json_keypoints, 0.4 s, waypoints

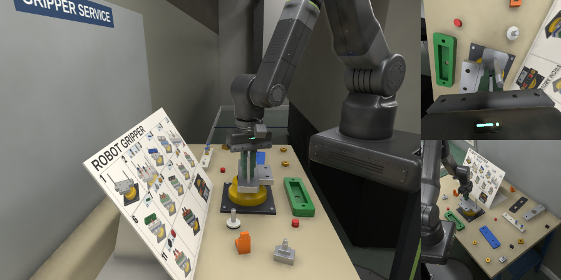R 176 389 885, 0 0 -100, 38 93 0, 7. Base. Camera -294 848 1201, 77 -55 -32, -59 -81 -3
{"arm": {"points": [175.2, 389.1, 1005.5, 170.7, 376.5, 885.5, 180.7, 401.2, 885.5]}, "base": [0.0, 0.0, 0.000]}

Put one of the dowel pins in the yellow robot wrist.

{"arm": {"points": [175.2, 389.0, 1002.0, 168.5, 371.4, 882.0, 182.7, 406.2, 882.0]}}
